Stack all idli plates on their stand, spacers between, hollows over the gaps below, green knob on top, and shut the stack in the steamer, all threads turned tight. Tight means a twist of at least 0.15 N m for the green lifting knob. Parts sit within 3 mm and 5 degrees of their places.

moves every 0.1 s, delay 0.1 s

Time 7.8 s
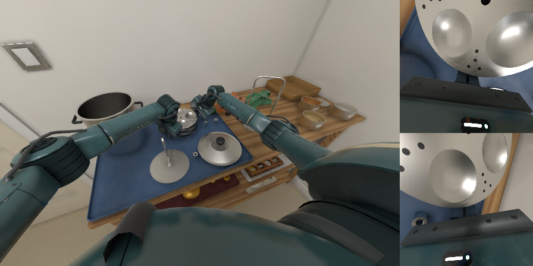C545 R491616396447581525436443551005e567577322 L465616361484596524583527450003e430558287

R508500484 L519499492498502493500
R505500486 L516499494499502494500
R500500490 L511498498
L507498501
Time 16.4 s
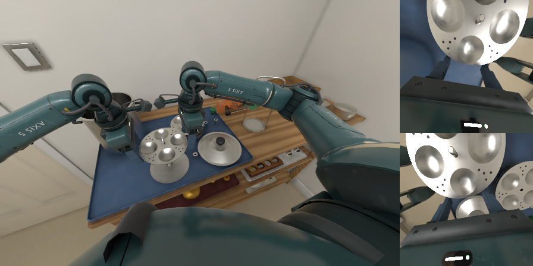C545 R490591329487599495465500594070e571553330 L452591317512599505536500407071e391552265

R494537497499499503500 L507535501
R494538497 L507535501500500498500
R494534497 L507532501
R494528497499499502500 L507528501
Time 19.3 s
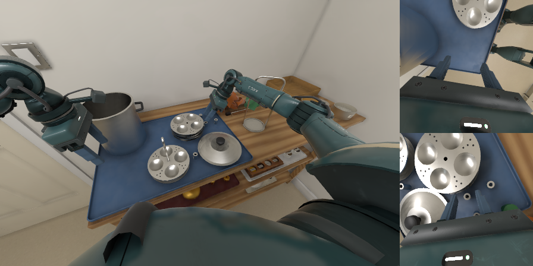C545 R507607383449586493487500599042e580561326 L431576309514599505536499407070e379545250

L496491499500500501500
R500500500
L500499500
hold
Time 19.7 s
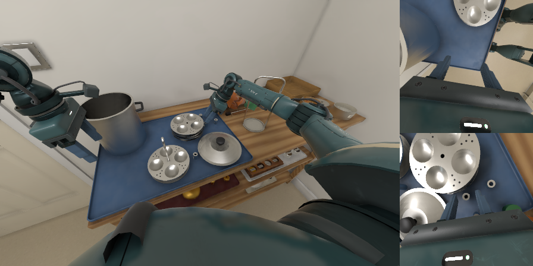C545 R507608383450586494488500599042e580562326 L429573309514599505536499407070e379544250

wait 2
R500506500
R500512499
R500516498
R500516498
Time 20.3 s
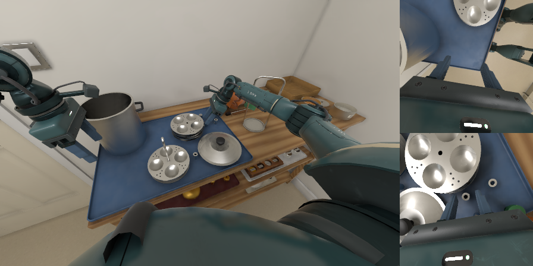C545 R507612383449586494488500599042e579563325 L429573309514599505536499407070e379544250

R500513499
R500509500
R500505500
hold
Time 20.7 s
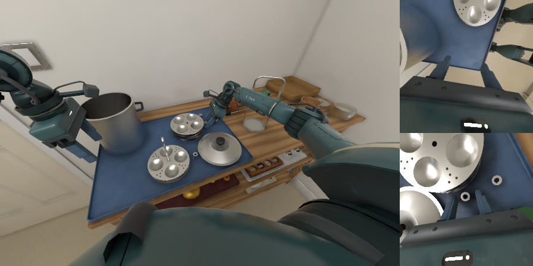C545 R507616383449586494488500599042e579565325 L429573309514599505536499407070e379544250

hold
R500499500500500500460
R500499500500500500460
R500500500500500500460
hold
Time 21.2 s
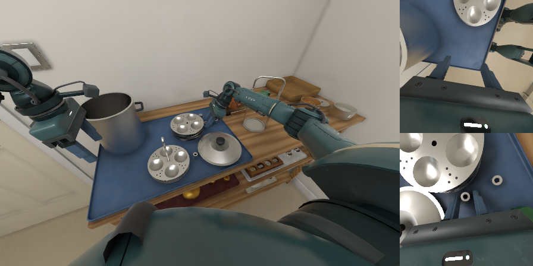C545 R507616383449586494488500599022e579565325 L429573309514599505536499407070e379544250

hold
hold
R500500500
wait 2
R500490501500502500500
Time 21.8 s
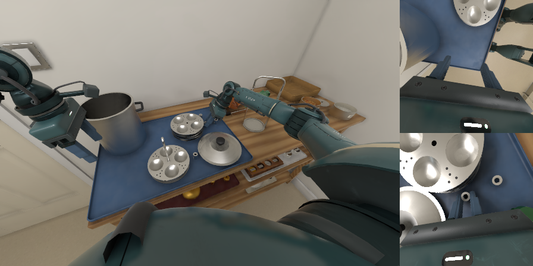C545 R507616383449586494488500599017e579565325 L429573309514599505536499407070e379544250

R500479501500504500500
R500465501500506500500
R499456501500508501500
R500450501500509501500
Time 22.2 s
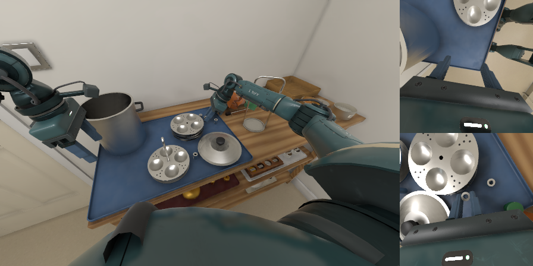C545 R507602383449586498497500600017e582560325 L429573309514599505536499407070e379544250

R499450500500510500500
R496450495500511500500
R493453487500512500500
R487462476500513500500
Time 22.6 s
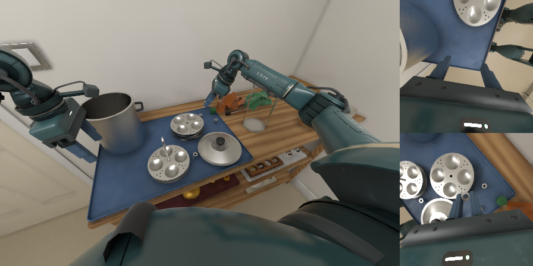C545 R506580380449586507513500599017e586552325 L429573309514599505536499407070e379544250

R482472467500513500500e510488497
R479485461500512500500
R477494458499511500500
R476499457499510501500
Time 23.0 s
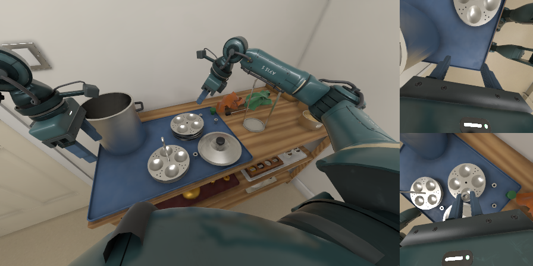C545 R497573364452586516531499595017e589549324 L429573309514599505536499407070e379544250

R476500456500509501500
R477500455500509500500
R477500455499509500500
R476501455499508500500
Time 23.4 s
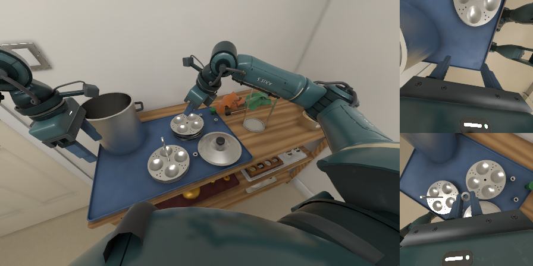C545 R489572346454586522543499590017e586549326 L429573309514599505536499407070e379544250

R477501456500508500500
R478501458500508500500
R479501461499507501500
R484501470499505501500
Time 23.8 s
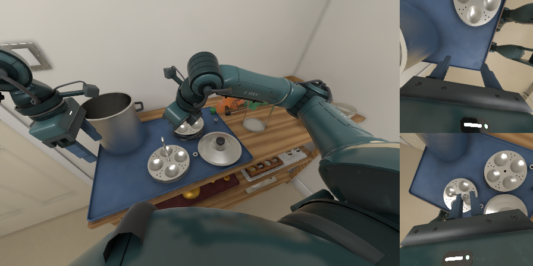C545 R478573325457586528554500584017e570549331 L429573309514599505536499407070e379544250

R490501480500503500500
R495500490
hold
hold
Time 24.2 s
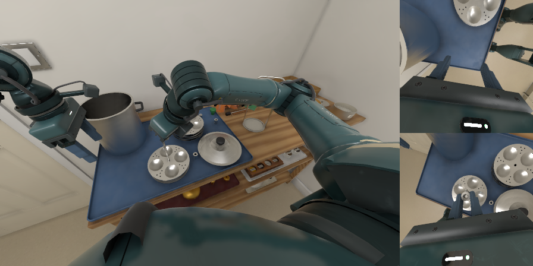C545 R475573319458586529556500583017e565548332 L430573309514599505536499407070e379544250

hold
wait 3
R494502504
R488503507
R490504506
